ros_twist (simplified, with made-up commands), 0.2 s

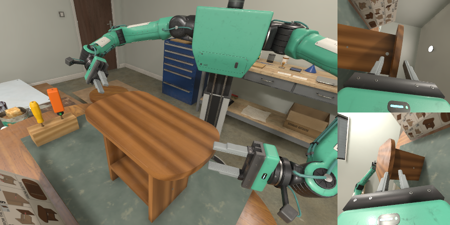R 568 -378 486, 56 76 -33, 20 -50 -84, 27. L 720 83 463, 11 -99 0, 0 0 100, 56. Base. Camera 1054 76 772, -80 -29 -53, -38 92 6

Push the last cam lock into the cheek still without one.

right_twist: {linear: {x: -0.058, y: -0.080, z: -0.176}, angular: {x: -1.18, y: -0.19, z: 0.31}}
right_gripper: {position: 0.027}
left_twist: {linear: {x: 0.000, y: 0.000, z: 0.000}, angular: {x: 0.00, y: 0.00, z: 0.00}}
left_gripper: {position: 0.056}
cmd_vel: {linear: {x: 0.000, y: 0.000}, angular: {z: 0.00}}
